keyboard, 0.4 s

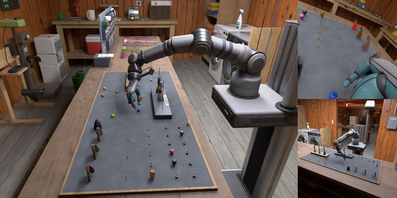R -54 487 872, 27 95 -16, -52 0 -85, 14, tips 13 21 105, 13 58 106, 5 37 62. Base. Camera 535, 0 46 89, 100 0 0

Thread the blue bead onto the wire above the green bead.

> d5 f17 s2 x3 thumb 0 5 0 index 0 -3 0
